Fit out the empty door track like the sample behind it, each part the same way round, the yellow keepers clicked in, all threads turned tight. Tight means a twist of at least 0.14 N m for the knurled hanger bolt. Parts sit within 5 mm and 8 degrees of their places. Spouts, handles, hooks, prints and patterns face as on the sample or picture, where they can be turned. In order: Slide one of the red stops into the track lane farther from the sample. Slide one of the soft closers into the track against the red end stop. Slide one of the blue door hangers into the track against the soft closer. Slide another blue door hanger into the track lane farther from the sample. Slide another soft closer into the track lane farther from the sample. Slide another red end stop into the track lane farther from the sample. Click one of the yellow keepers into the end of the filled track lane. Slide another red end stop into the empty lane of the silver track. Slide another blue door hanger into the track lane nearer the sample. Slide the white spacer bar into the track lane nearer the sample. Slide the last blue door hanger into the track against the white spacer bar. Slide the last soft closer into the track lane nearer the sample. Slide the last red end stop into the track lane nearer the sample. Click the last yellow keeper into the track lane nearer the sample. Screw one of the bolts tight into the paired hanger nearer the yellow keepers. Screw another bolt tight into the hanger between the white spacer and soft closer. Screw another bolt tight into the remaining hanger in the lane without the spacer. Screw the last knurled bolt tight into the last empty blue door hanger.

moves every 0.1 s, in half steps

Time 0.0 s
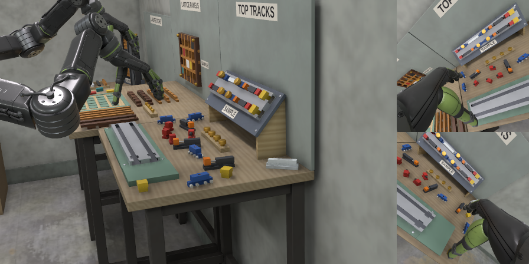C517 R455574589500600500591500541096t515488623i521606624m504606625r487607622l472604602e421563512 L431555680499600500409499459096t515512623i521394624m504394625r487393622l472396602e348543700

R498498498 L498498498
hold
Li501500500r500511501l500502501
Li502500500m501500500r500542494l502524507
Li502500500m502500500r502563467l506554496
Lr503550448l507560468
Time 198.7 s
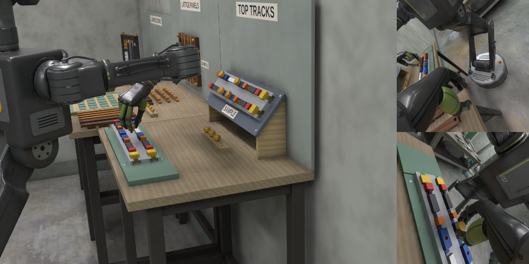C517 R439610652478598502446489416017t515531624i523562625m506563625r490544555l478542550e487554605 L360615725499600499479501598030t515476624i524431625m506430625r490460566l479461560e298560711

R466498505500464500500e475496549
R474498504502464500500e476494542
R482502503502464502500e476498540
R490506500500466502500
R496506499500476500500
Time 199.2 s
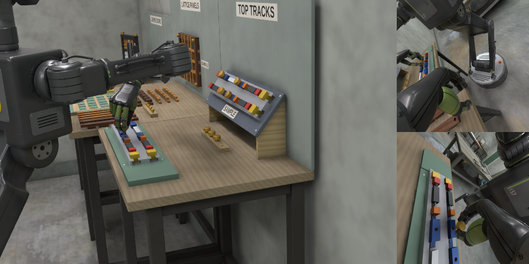C517 R433611653478597495476490403017t515531624i523562625m506563625r490544555l478542550e481554616 L360615725499600499479501598030t515476624i524431625m506430625r490460566l479461560e298560711

R498504498500488500500
hold
hold
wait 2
R502500498
R503500495
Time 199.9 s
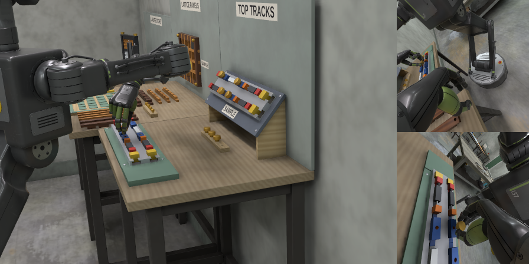C517 R433612653478597494479490403017t515531624i523562625m506563625r490544555l478542550e480555617 L360615725499600499479501598030t515476624i524431625m506430625r490460566l479461560e298560711

hold
hold
hold
R502500498499500496500
R502504498499500492500
R500506498
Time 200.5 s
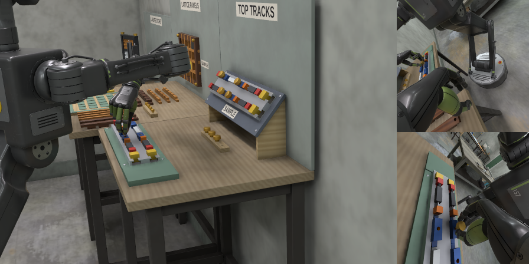C517 R434612653481598494479490403017t515531624i523562625m506563625r490544555l478542550e480554618 L360615725499600499479501598030t515476624i524431625m506430625r490460566l479461560e298560711

R500506498
R502504498
R502502498500504500500
R501500496500526500500t501517495
R501500494500550500500t501518494e523500466
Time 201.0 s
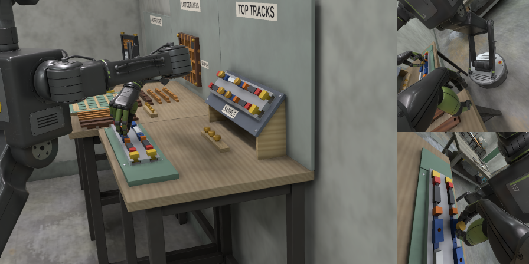C517 R434613653481598496466490407017t515531624i523562625m506563625r490544555l478542550e481555616 L360615725499600499479501598030t515476624i524431625m506430625r490460566l479461560e298560711

R501500494500570500500t502520493i499491497m500488495
R501500492500584500500t502523492i499490497m499487495
R501500492500588500500e539502417 Le502502502
R499500492500588500500t503523492e533496414
R497500494502588500500t504522492i498491497e528494408
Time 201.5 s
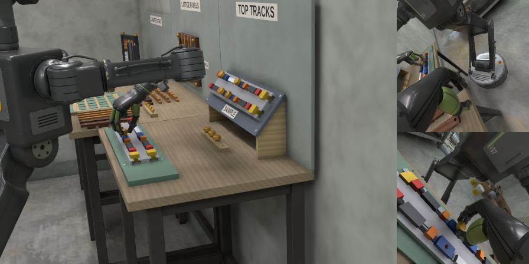C517 R434614652485598510409490459016t514531624i524562625m506563625r490544555l478542550e490555596 L360615725499600499479501598030t515476624i524431625m506430625r490460566l479461560e298560711

R497500494502586500500t504521493i498492498m500488495
R497500494500576502500t503520493
R497500496500562502500t503519494i499493498m500489496e507486442
R499494496500536500500t503518495m500490496
R499488496t502516495i499494498
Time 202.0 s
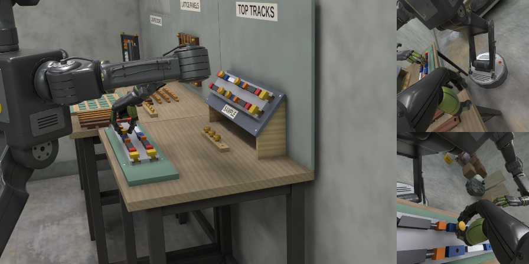C517 R433613652492598517401490512017t515531624i523562625m506563626r490544555l478542550e494552579 L360615725499600499479501598030t515476624i524431625m506430625r490460566l479461560e298561711

R500488498502502500500t501510498i499497499m500494498
Rt501509498
Rt501509498
Rt501508497i500497499m500494497
R500494500498498500500t500505498i500498499m500496498 L500498498
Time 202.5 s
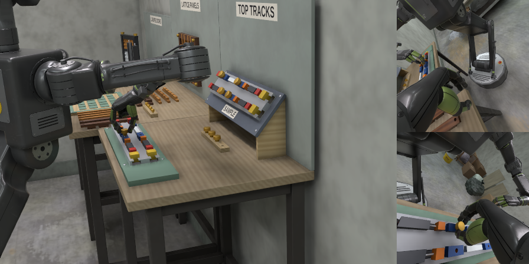C517 R433612652492598517401490512018t515530625i523563625m506564626r490544555l478542550e494552578 L360615725499600499479501598030t515476624i524431625m506430625r490460566l479461560e298561711

R498498502491494495500t500502500i500499500m500499500
R496504503482492491500t500499500i500501500m500501500
R496504501478488489500t500497500i500503500m500504500
R498502500480484489500t500495500i499505500m500506500
R498500500489462492500t500495500i500505500r500498504l500500503
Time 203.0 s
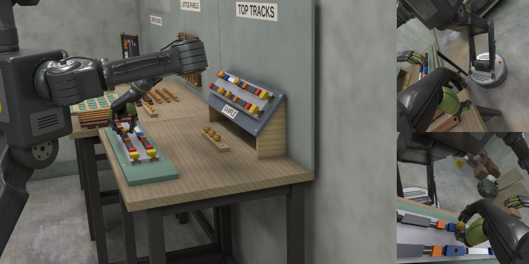C517 R433613652499600502400499504025t515526625i523566625m506567626r490544555l478542550e492549589 L360615725499600499479501598030t515476624i524431625m506430625r490460566l479461560e298561712

R500498498497438496500t500497500m500503499r500497506l500499504e482504566
R499498496500418500500t500499500r500499504l501497506
R499500496500404500500m500500499r500499505l501499503e469506582
R500500498500400500500r500499505l501498503
R500498498500400500500l501499503e458496578
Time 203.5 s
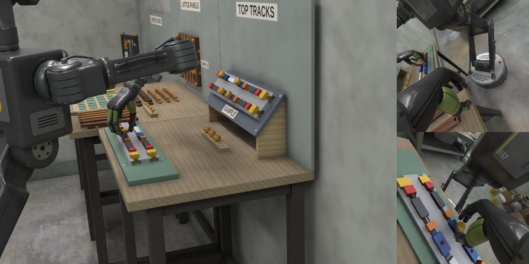C517 R433613652499600500434500425031t515524625i523569625m506570625r490540564l479540557e485551609 L360615725499600499479501598030t515476624i524431625m506430625r490460566l479461560e298560711

R500498498500398500500t500501500
R502498498500398498500t500506500i500496500m500496500r500500501l500500502e457494562
R499500496502398500500e458476551
R499498496502400500500t500505500i500496500m500496500e458464543
R501498496500412498500t500501499i500499500
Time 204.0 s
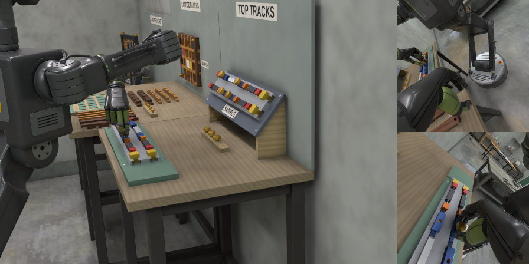C517 R433613652500600500524500403022t516529625i523565625m506566625r490540566l479539560e474546624 L360615725499600499479501598030t515476624i524431625m506430625r490460566l479461560e298560711

R501498496500434500500t500508497i500497499m500498499r500500499l500500499e479488520
R500498498500490500500t501520493i499492497m500492497r500500497l500500497
R502498498500550500500t503531487i498486495m499487494l501500497
R501498496500586500500t503531487i498486495m499486494r500500497e524512476
R501498496500602500500i498486495m499485494r500500497l501501498
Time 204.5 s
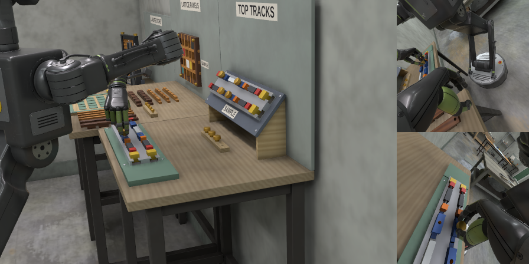C517 R433613652500600500498500400016t515533623i523563624m505564624r490540562l479539556e474546623 L360615725499600499479501598030t515476624i524431625m506430625r490460566l479461560e298560712

R499498496500608500500t504530487i498486495l501501498e539506451
R499498496500610502500r500500497l500500498
R499498496500608502500t502523491i498489497m500488495r500500497l500500498
R498498498500608500500t502519493i499491497m501491496l500500498
R498498498500608500500t501517494i499491497r499501498l500501498e539500417
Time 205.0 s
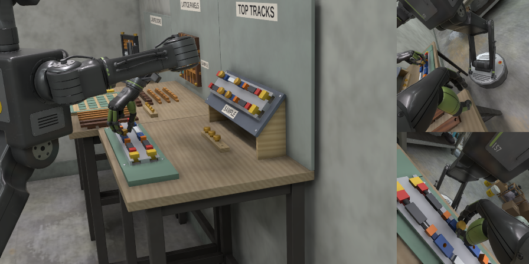C517 R433613652500600500412500452016t516533623i524563625m506564625r491540558l479540553e486548606 L361615725499600499479501598030t515476624i524431625m506430625r490460566l479461560e298560711

R500498498500608500500t501516495i499492498m500492497r499501498l500501498
R500500498500608500500e526486411
R500500498502604500500t501512497i499495499m500494498r500501499
R500498498502594500500t501505499i500499500m500498500r500500501e509470430
R500498498500572502500t501499500i500501500m501501500l500500501
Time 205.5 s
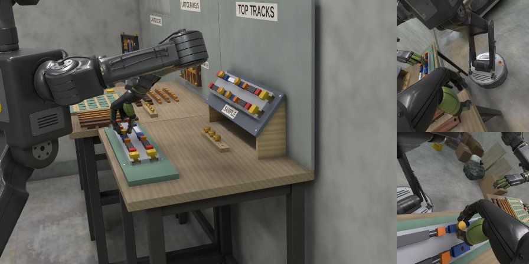C517 R433613652501600500410501543018t515531624i524563625m506565625r490541557l478541551e492543583 L360615725499600499479501598030t515476624i524431625m506430625r490460566l479461560e298560711

R500498498500512502500t501498500i500503500m500503500
R500498500500452500500t501497500i500504500m500504500e499522533
R500500500500416500500m500503500
R500500498500398500500i500501500m500501500e486526579
R498498498500392500500t500497500i500501500r500500502l501498502
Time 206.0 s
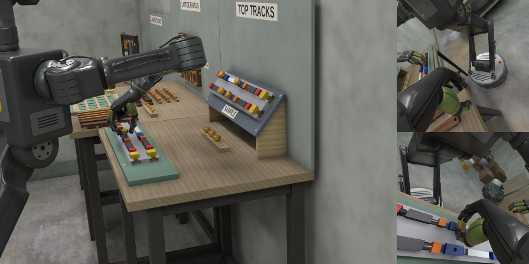C517 R434614652500600500401500484025t515528624i524567625m506569625r490541558l478541552e491547593 L361615725499600499479501598030t515476624i524431625m506430625r490460566l479461560e298560712

R498496498500392500500i500501500l501499504e468506592
R498498498500392500500t500497500i500502500r500499506
R500498498500392500500l500500502e457498584
R502500498500392500500r500500504l500500502
R502498498500392498500t500504500i500496500m500496500r500500503l500499503e456496566
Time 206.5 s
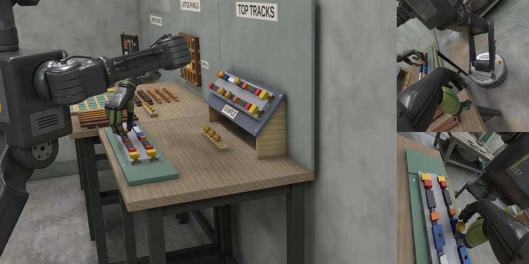C517 R433613652499600500453500412029t515525624i524569625m506569625r490540564l478540557e480549615 L360615725499600499479501598030t515476624i524431625m506430625r490460566l479461560e298561711

R499498496500392498500e457492558
R500498498502394500500i500496500m500496500r500500501e459474545
R500500498502406500500t499500500i500501500m500501500e461462535
R501498496500428500500t500508498i499496499m500496499r500501499l501500499
R501498496500488500500t502520493i498491497m499491496r500500497l501501498
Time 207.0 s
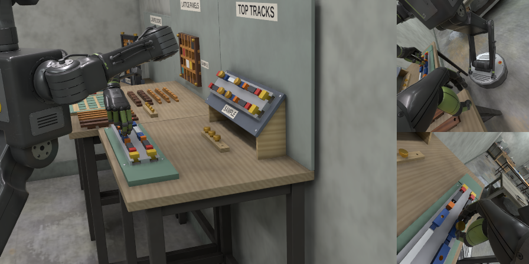C517 R433613652500600500541500409021t515529624i524565625m506565625r490540566l479539559e471543626 L360615725499600499479501598030t515476624i524431625m506430625r490460566l479461560e298560711

R501500496500548500500t503531487i498485495m499485493r500500497l501500497e509506492
R502500498500586500500t504531487i498485495m499485493r500500497l501500497
R502498498500604500500r500500497e533510464
R499498496500608500500r500500497l500500498
R499498496500608500500r500500497l500500498
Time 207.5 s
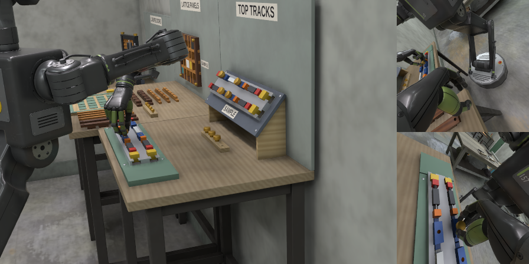C517 R433613652500600500467500406016t515532623i524563625m505563624r490540561l479539555e478545619 L360615725499600499479501598030t515476624i524431625m506430625r490460566l479461560e298560712

R499498496500608502500t504528488m500486494r500500497l500500498
R499498496500608502500t503526490i498487496m500487495r500501497l500501498e544506422
R500498498500608500500t503524490i498488496m500488495
R500498498500608500500t503523491m500489495l500501499e534488409
R500500498502608500500t502520493i498490497m500490496r499501499l500501499
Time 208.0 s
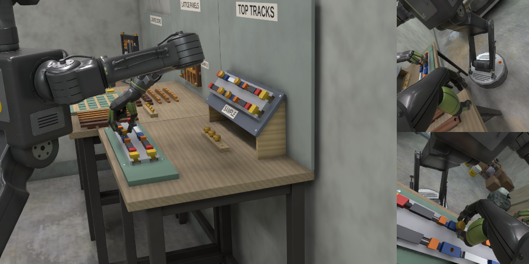C517 R433613652500600500400500490016t515532623i524563625m505563624r490541558l479540552e489546597 L360615725499600499479501598030t515476624i524431625m506430625r490460566l479461560e298560711

R500500498502606500500t502514496i499493498m500493498r500501499e517474416
R500498498500594502500t501505498i500498499m500497499
R500498498500570502500t500499500i500501500m500501500r500499501l500499501
R498498498500512500500t500498500i500503500m500503500r500499501
R498498498500452500500t501497500i500505500m500504500e501520528
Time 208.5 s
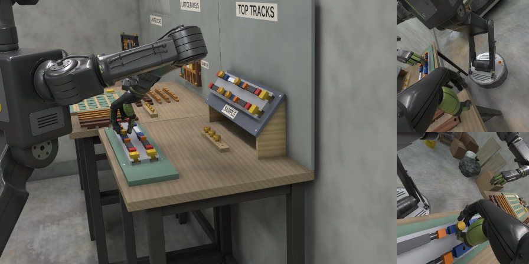C517 R433613652500600500410500544020t514529624i524564625m505565625r490540558l478540552e491540582 L360615725499600499479501598030t515476624i524431625m506430625r490460566l479461560e298560712

R500500500500416500500
R500498500500398500500i500502500e488528577
R500498498500392500500t500498500r500500502l501500502
R498498498500392500500t500497500i500501500m500501500e468510592
R498498498500392500500t500498501r500501504l501499505
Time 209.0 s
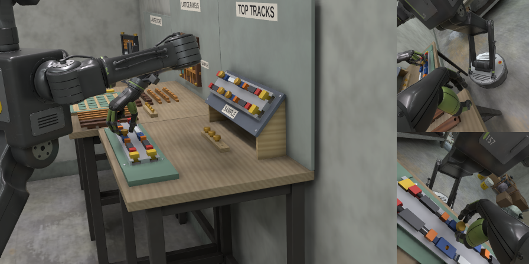C517 R433613652500600500416500446028t515526623i524568625m506568625r490540560l479540554e487547603 L360615725499600499479501598030t515476624i524431625m506430625r490460566l479461560e298560712

R500498498500392500500t500498501r500500504l500499504e457500584
R502500498500392500500i499501501m501501501l500500504
R502498498502392498500r499500502l500500502e454492566
R501498496502392498500r500500502l500500502
R501498496500394500500t500505500i500494500m500494500r500500502e461488545
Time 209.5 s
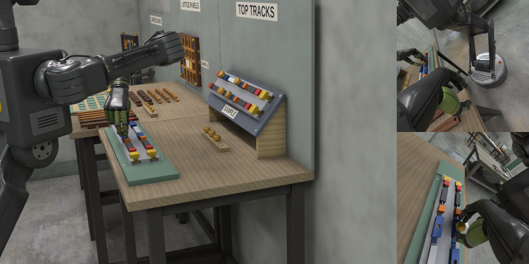C517 R433613652499600500504500400030t515524624i523570626m506569626r490540565l479539559e476546622 L360615725499600499479501598030t515476624i524431625m506430625r490460566l479461560e298560711

R500500498500406500500
R500498498500426498500t500505500i500494500
R500498498500456500500t500503499i500498499m500498499
Rt501514496i499493498m500493497r500500499l501500498
Rt502525490i498487495m499488494r500500497l501500497
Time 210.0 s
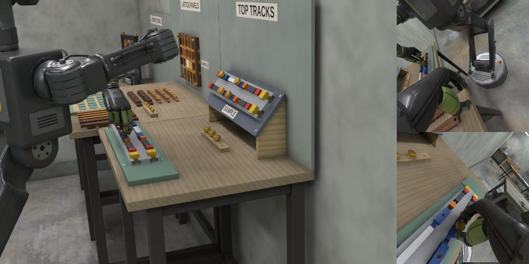C517 R433613652499600500548500412019t515530624i524563625m506563625r490540565l479539559e471545626 L360615725499600499479501598030t515476624i524431625m506430625r490460566l479461560e298560712

Rt503531487i498484494m499485493
Rr500500497l501500497
R499498496500506500500i497484494m500485493r500500497
R499498496500532500500t503527489i497485495m500486494l500500498e505502495
R501498496500562500500t502524491i498487496m500488495r500500497l500500498
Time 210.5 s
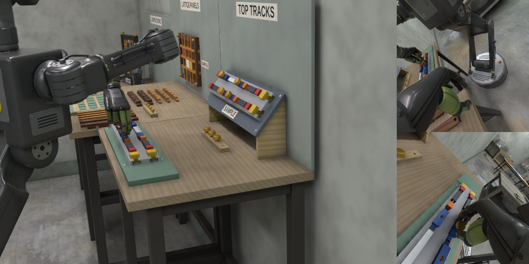C517 R433613652500600500532500405016t515531624i523563625m506562625r491540560l479539555e472545626 L360615725499600499479501598030t515476624i524431625m506430625r490460566l479461560e298560711

R502498498500588500500t502520493i499489497m499490496l500500498e522506476
R502498498500602500500t502516495i499492497m500492497r500501497l500501498
R501498496500606500500t501511497i498494498m500494498l500501498e539510453
R499498496502608500500t501508498i499496499m500496499
R500498498502606500500t501507498i499496499r499501499l500501499e543500430
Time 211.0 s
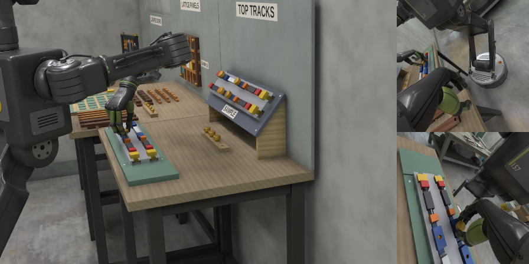C517 R433614652500600500439500421018t514530624i524563625m506563625r491541557l479540552e481547615 L361615725499600499479501598030t515476624i524431625m506430625r490460566l479461560e298560711

R500498498500606502500t502509497
R500498498500608500500t502512497i499493498m500494498r499501499l500501499e538496419
R499500496500608500500t502514496m500493497r500501499l500501499
R501500496500608500500t503518495i498491497m500491496e526482411
R501498496500604500500t502513496i498493498m500493497
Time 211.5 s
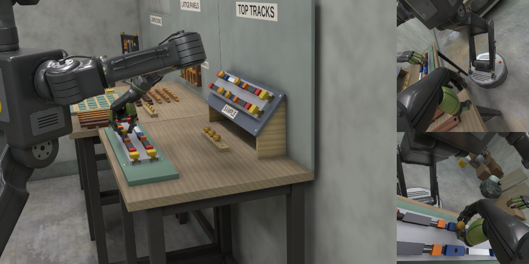C517 R433614652500600499401501511017t514531624i524562625m506562625r490542556l478542551e490545592 L360615725499600499479501598030t515476624i524431625m506430625r490460566l479461560e298560711

R500498498502594500500t501504499i499498499m500498499
R500498498502572502500t500499500i500501500m500501500e499466456
R500498498500512502500t500497500i501504500m500504500
R500498498500452500500t500496500i500505500m500505500
R500500500500416498500i500504500e497532557
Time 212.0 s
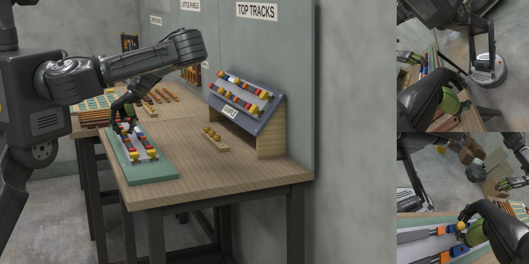C517 R433614652500600500403500524026t514526624i524567625m507567625r490542556l478542551e492543585 L360615725499600499479501598030t515476624i524431625m506430625r490460566l479461560e298561712

R500500500500398500500t501498500i500503500m500503500r500499504l500500502
R498498498500392500500i500502500l500499504e478520589
R497498496500392500500r500498507l501498506
R497498496500392500500r500499505l500499504e462504589
R500498498500392500500r500499505
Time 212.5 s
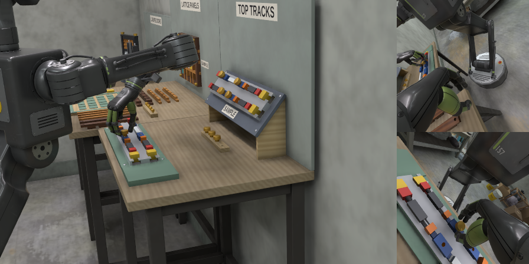C517 R433614652499600500429500430029t515525624i524569625m507569625r490540563l478540557e485548608 L360615725499600499479501598030t515476624i524431625m506430625r490460566l479461560e298560711

R502498498500392500500t500499500r500500502l500500502e454496576
R502500498500392500500t500503500i500496500m500496500r500500502l501499503
R501498496502392498500e456490556
R499498496502394498500i500496500m500495500
R502498498500406500500t500503500i500496500e469488533
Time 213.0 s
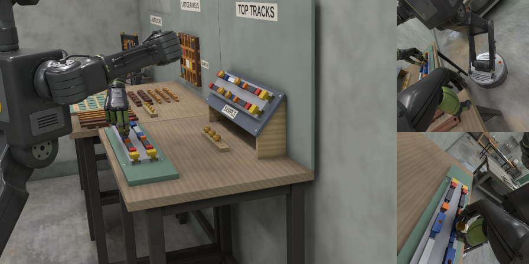C517 R433614652500600500522500402022t515528624i524565625m507564625r490540566l479539560e474546624 L360615725499600499479501598030t515476624i524431625m506430625r490460566l479461560e298560711

R502500498500428500500m500498500
R502498498500488500500t500503499i499498499m500498499e493490505
R499498496500550500500t501516495i498493498m499492497r500500498l500500498e503480491
R502500498500586500500t503528489i498487495m499486494r500500497
R502498498500602500500t504531487i498485495m499485493r500500497l501500497e529502467
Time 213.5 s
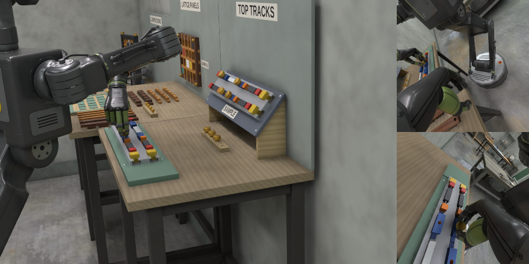C517 R433614652500600500507500400017t514531623i524562625m506563625r490540564l479539558e473543624 L360615725499600499479501598030t515476624i524431625m506430625r490460566l479461560e298560712

R499498496500608500500t505531487i498484494m499484493r500500497
R499498496502608500500r500500497l501501498
R499498496502608500500t504529488i497486495r500500497l500500498
R500498498500608500500t504525490i497487496m501487495r500500497l500500498e543506426
R500498498500606502500t503521493i497490497m501490496l500500498
